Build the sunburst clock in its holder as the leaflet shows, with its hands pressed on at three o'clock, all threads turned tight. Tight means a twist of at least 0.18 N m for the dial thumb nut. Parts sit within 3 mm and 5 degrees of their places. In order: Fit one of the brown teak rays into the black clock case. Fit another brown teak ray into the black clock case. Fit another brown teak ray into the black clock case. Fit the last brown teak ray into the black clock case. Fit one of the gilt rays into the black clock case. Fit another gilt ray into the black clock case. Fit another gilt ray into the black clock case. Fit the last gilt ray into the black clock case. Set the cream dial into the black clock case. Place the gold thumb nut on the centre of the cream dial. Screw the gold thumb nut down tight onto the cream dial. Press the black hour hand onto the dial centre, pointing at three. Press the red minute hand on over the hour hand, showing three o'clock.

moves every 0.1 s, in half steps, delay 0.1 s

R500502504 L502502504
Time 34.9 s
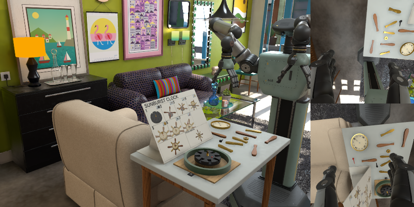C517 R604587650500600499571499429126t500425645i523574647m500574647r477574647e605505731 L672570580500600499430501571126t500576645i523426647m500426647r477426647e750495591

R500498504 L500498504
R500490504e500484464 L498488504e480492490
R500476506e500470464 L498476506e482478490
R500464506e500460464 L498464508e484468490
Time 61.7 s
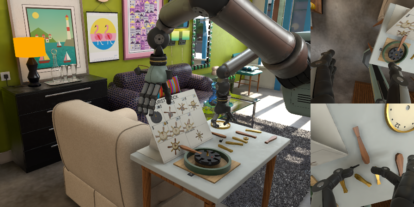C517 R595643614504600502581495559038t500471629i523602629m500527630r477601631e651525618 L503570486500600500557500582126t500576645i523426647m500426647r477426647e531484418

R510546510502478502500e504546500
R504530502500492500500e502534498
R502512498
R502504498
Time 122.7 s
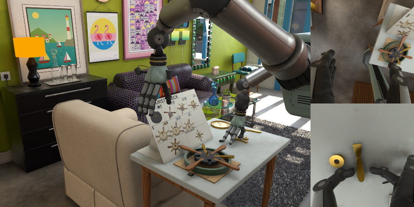C517 R615659604494600495426492434032t500474628i523603629m500524630r477603629e681547620 L503570486500600500557500582126t500576645i523426647m500426647r477426647e531484418

R500502500500500500500
hold
Rt500499502
hold
hold
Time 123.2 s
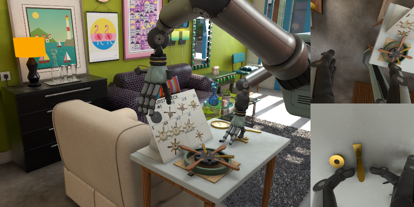C517 R615659604494600495425492434032t500475628i523603629m500524630r477603629e681547620 L503570486500600500557500582126t500576645i523426647m500426647r477426647e531484419

R500500498t500502501m500497500
Rt500504501m500495500
hold
Rm500495500
Rt500503501m500495500
Rm500495500
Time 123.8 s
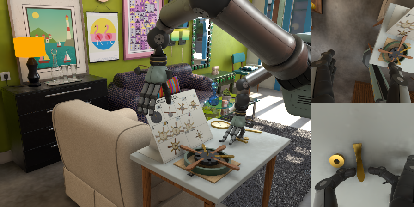C517 R615659604494600495426492434024t500478628i523603629m500520630r477603629e681547620 L503570486500600500557500582126t500576645i523426647m500426647r477426647e531484419

Rt500503500m500495500
Rt500503500m500495500
Rt500504500m500495500
Rm500495500
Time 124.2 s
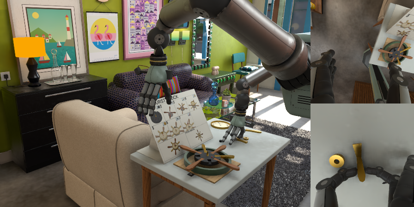C517 R615659604494600495426492434016t500480628i523603629m500514630r477603629e681547620 L503570486500600500557500582126t500576645i523426647m500426647r477426647e531484419

Rt500499501m500499500
Rt500500499i500498501m500497498r500498502
R502498500i500496503r500496503
R502488500t500502500i500496504m500496498r500495504
R500476498500498500500i500494505r500496504
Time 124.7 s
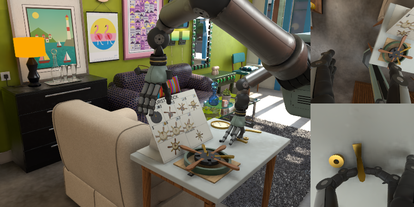C517 R615659604494600495426492434013t500481628i523600631m500512630r477601630e681547620 L503570486500600500557500582126t500576645i523426647m500426647r477426647e531484418

R494460484500488500500i500494505r500494505e490478504
R486448466500474500500r500494504
R473446444500456502500i500497502r500496503
R463454424500442502500
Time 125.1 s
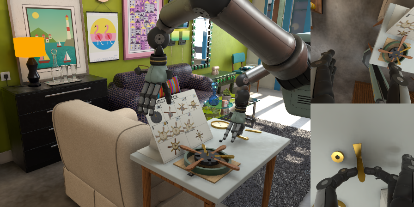C517 R613651600494600494432492427012t500481629i523595636m500511630r477595636e680543621 L503570486500600500557500582126t500576645i523426647m500426647r477426647e531484418

R457462415498434502500t500503499i500498501r500498501
R455468411498432500500e410488493
R453472407498432500500e402490487
R453474405498432502500e400492479
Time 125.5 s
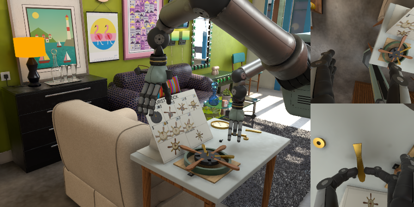C517 R604642583496600491474490404012t500482629i523592637m500511630r477591638e665540620 L503570486500600500557500582126t500576645i523426647m500426647r477426647e531484419

R451474403498434502500e396490471
R451474401498434500500e389490461
R449478403496438500500e393492453
R447480403496438500500e393488443
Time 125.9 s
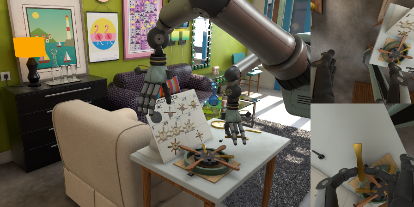C517 R593637561501599489525489404012t500482629i523592637m500511630r477591638e642538614 L503570486500600500557500582126t500576645i523426647m500426647r477426647e531484418

R445482399496436502500
R445486401498436500500
R441490403498436500500e397470407
R443496409496436500500e405464401
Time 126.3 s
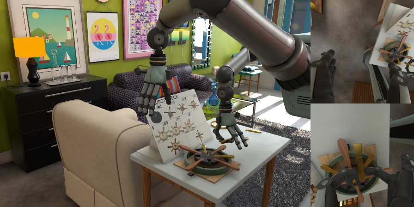C517 R582634543506599488562487423012t500482629i523592637m500511630r477591638e619536600 L502571486500600500557500582126t500576645i523426647m500426647r477426647e531485418

R443502413496434500500
R443510413496432500500
R449524425498436500500
R455534435498444500500
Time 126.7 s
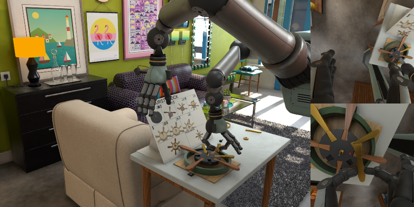C517 R568634523512599491591485462012t500482629i523592637m500511630r477591638e600531577 L502571486500600500557500582126t500576645i523426647m500426647r477426647e531484419

R475538460498466500500e471528432
R492536482500484500500t500502498i500499501m500498499e490532464
R500522498e496518484
R502510502e498506492
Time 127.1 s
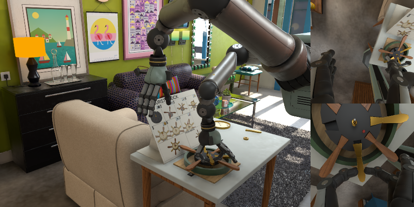C517 R560641511516599495599484496012t500482629i523592637m500511630r477591638e594536561 L502571486500600500557500582126t500576645i523426647m500426647r477426647e531485419

R504506500500500502500
R502504498
hold
R502500500
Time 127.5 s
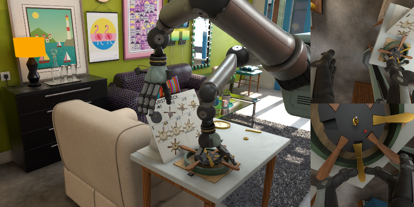C517 R560644511515599495599485497012t500482628i523591638m500512631r477591638e593537561 L502570486500600500557500582126t500576645i523426647m500426647r477426647e531484419

hold
hold
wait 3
R504498502
hold
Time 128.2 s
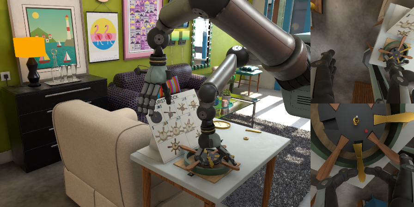C517 R560645511515599495599485497012t500482628i523591638m500512631r477591638e593537561 L502570486500600500557500582126t500576645i523426647m500426647r477426647e531484419

hold
hold
R508502504502496500500
R512504506502494502500
R510504504502496502500
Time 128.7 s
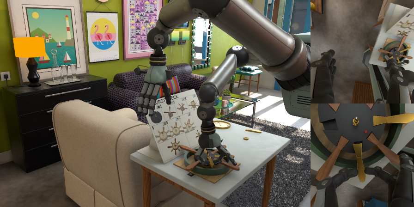C517 R560645511515599495599485497012t500482628i523591638m500512631r477591638e594537561 L502570486500600500557500582126t500576645i523426647m500426647r477426647e531484419

R504506502
R502506500
R502504500
hold
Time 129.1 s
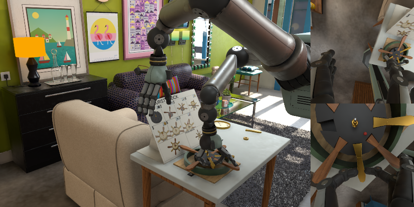C517 R561646512515599497599485499012t500482628i523591638m500512631r477591638e594537561 L502570486500600500557500582126t500576645i523426647m500426647r477426647e531484419

R502500500
R502502500
R504506500498500500500
R504508502
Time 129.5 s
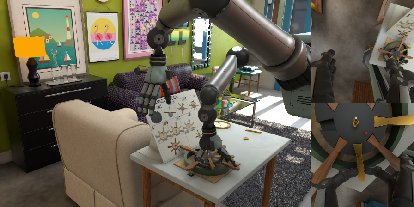C517 R561647512515599497599485499012t500482628i523591638m500512631r477591638e593538560 L502570486500600500557500582126t500576645i523426647m500426647r477426647e531484419

R502506502496500500500
R502504502
hold
R504500502
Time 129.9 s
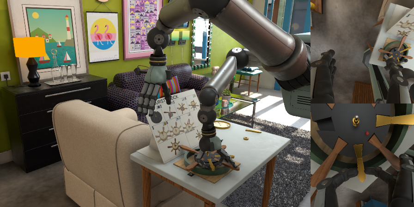C517 R561649512515599495599485500012t500482628i523591638m500512631r477591638e594539561 L502570486500600500557500582126t500576645i523426647m500426647r477426647e531484419

hold
hold
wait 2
R502498502t500501500m500498500
R502496502t500500501m500499500
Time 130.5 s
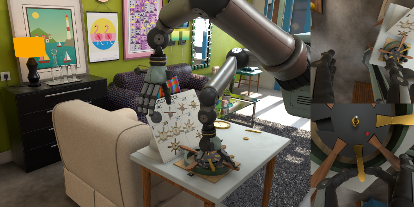C517 R561649512515599495599485500012t500482628i523591638m500512631r477591638e594539562 L502570486500600500557500582126t500576645i523426647m500426647r477426647e531484419

Rt500499500m500501500
hold
Rt500498499m500502499
Ri500501499m500502500r500501500
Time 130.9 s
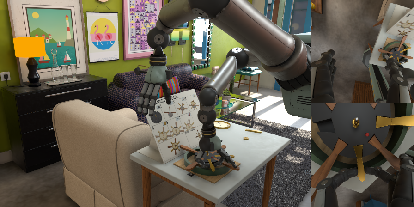C517 R561649512515599495599485500013t500482628i523591638m500512631r477591638e594539562 L502570486500600500557500582126t500576645i523426647m500426647r477426647e531484419

Rt500495500i500506496m500507500r500506496
Rt500495501i500509493m500508500r500508494
Rt500497501i500509493r500508493
Rt500499501i500505495r500507494
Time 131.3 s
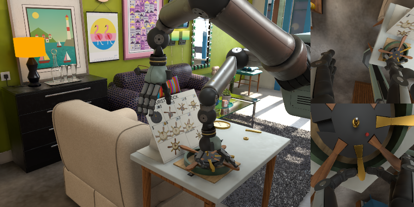C517 R561649512515599495599485500022t500478628i523596635m500518631r477595635e594539562 L502570486500600500557500582126t500576645i523426647m500426647r477426647e531484419

Rt500502501m500499500
R504488500t500499500m500502500r500503498
R504474502
R520462522500488500500t500498500
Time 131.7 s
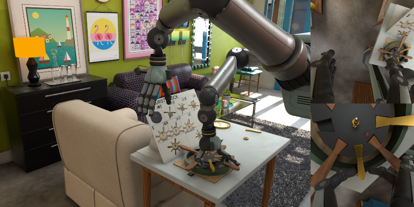C517 R561648512515599495599485500025t500478629i523597634m500520631r477602630e594538562 L502571486500600500557500582126t500576645i523426647m500426647r477426647e531484419

R543460547502474502500
R563464571502462502500i500504497
R575472589500456502500
R581480597500454500500
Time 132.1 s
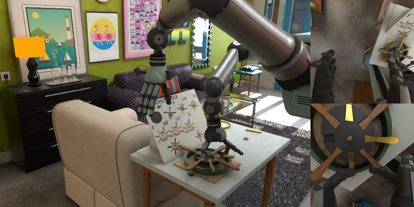C517 R569640521514599498598486517029t500476629i523597634m500523631r477602629e598530572 L502571486500600500557500582126t500576645i523426647m500426647r477426647e531484419

R581486597500454500500i500504496
R579490597500458502500i500504497
R579496603500460502500e565464573
R577502603500466502500e571476569
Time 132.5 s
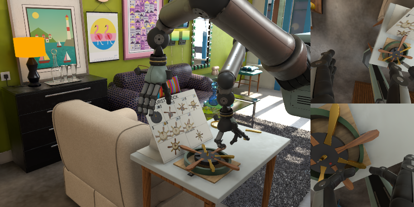C517 R586637542512599503587488548029t500476629i523600632m500523631r477602629e610522590 L502570486500600500557500582126t500576645i523426647m500426647r477426647e531484419

R575506603500470502500e589502581
R575512605500474502500e609532587
R573516607500476500500e623548582
R571518605500480500500e625538566
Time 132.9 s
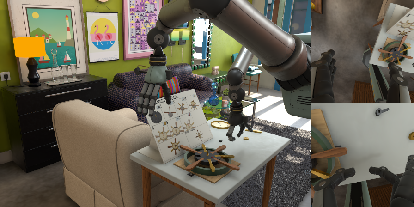C517 R602638565509599505573489568030t500476629i523603629m500523631r477602629e630521608 L502571486500600500557500582126t500576645i523426647m500426647r477426647e531485418

R573520607500482502500e635534554
R571520603500484502500e637526540 Le498500506
R571516603502484502500e638526526
R569516603502484502500e634528514
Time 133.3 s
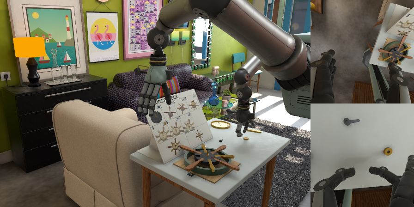C517 R618643588508600506563491577030t500476629i523603629m500523631r477602629e660529620 L503570486500600500557500582126t500576645i523426647m500426647r477426647e531485418

R571518603500486502500e624520500
R573516605500486502500e612508493
R573516605500484502500
R569516597500484502500
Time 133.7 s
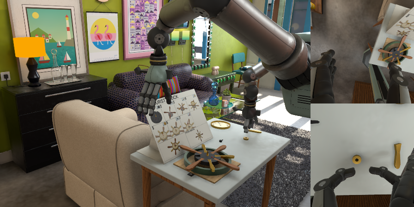C517 R634647612506600507554491584030t500476629i523603629m500523631r477602629e688533621 L503570486500600500557500582126t500576645i523426647m500426647r477426647e531484418

R563514589500486502500
R549516565500490502500
R531516542500494500500
R514512520
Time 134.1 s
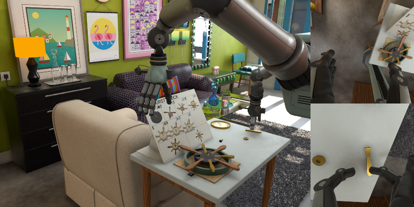C517 R647651631503600506545493589030t500476629i523603629m500523631r477602629e703534617 L503570486500600500557500582126t500576645i523426647m500426647r477426647e531485419

R504508504502498500500
hold
hold
hold
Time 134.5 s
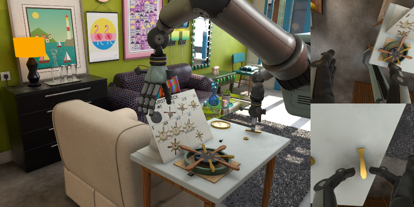C517 R649653633504600507544492590030t500476629i523603629m500523631r477602629e703534617 L503570486500600500557500582126t500576645i523426647m500426647r477426647e531485419

hold
hold
R498498498
hold
hold
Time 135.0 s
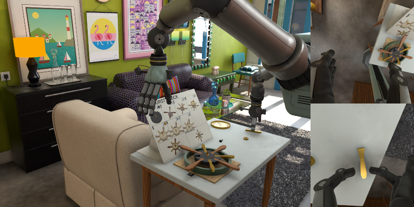C517 R649653633504600507544492590030t500476629i523603629m500523631r477602629e703534617 L503570486500600500557500582126t500576645i523426647m500426647r477426647e531485419

R502512500
R502522504500498500500
R500526504
R500522502
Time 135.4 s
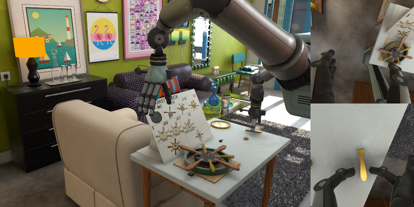C517 R649655634504600507543492590030t500476629i523603629m500523631r477602629e702535618 L503570486500600500557500582126t500576645i523426647m500426647r477426647e531485419

R500514498
R500506498
hold
R502502500
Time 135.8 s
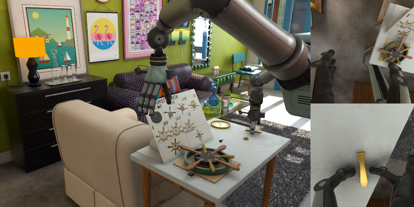C517 R649659634504600507543492590029t500476628i523603629m500523631r477602629e700536618 L503570486500600500557500582126t500576645i523426647m500426647r477426647e531484419

Rt500499502
Rt500498502
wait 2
R502500500t500502502m500496500
Rt500504501m500495500
Rm500495500
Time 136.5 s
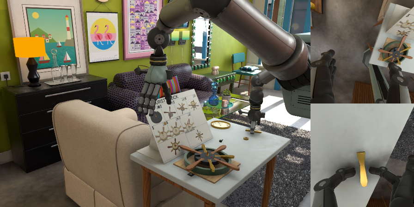C517 R649659634503600507543492590027t500477628i523603629m500521631r477602629e700536618 L503570486500600500557500582126t500576645i523426647m500426647r477426647e531485419

Rt500504501m500495500
Rm500495500
Rt500502501m500495500
Rt500503500m500495500
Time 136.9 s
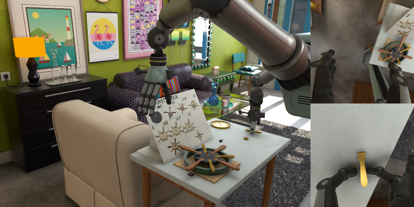C517 R649659634503600507543492590017t500481629i523603629m500515631r477602629e700536618 L503570486500600500557500582126t500576645i523426647m500426647r477426647e531484419

Rt500503500m500495500
Rt500504500m500495500
R502500500t500504501m500495500
Rt500499500m500499499
Rt500500499i500496503m500497498r500498502
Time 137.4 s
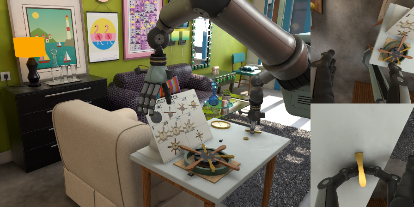C517 R649659634504600507543492590009t500484629i523603629m500510631r477602629e700536618 L503570486500600500557500582126t500576645i523426647m500426647r477426647e531485419

R502498500i500494505r500496503
R502488500t500502500i500494505m500495498r500495504
R500476496i500495504m500496498
R488460484500512500500i500494504r500494504
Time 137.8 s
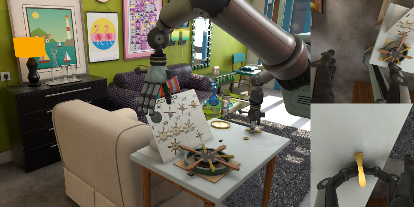C517 R649658634504600507543492590009t500483628i523598633m500510630r477599633e701536618 L503570486500600500557500582126t500576645i523426647m500426647r477426647e531485419

R472452468500526500500i500495504m500497499r500494504
R449454449502542498500e460484513
R433464431502556498500e428488517
R421472425500564498500t500502499i500498501r500498502
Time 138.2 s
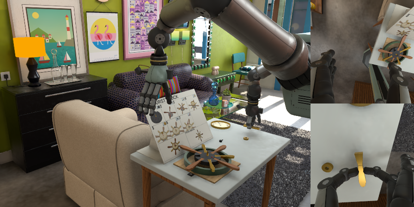C517 R641648626505600507563492577009t500483629i523593637m500510631r477593637e698534619 L503570486500600500557500582126t500576645i523426647m500426647r477426647e531484419

R417478419500568496500
R417480419500566496500
R417482421498564498500
R417482419498564498500
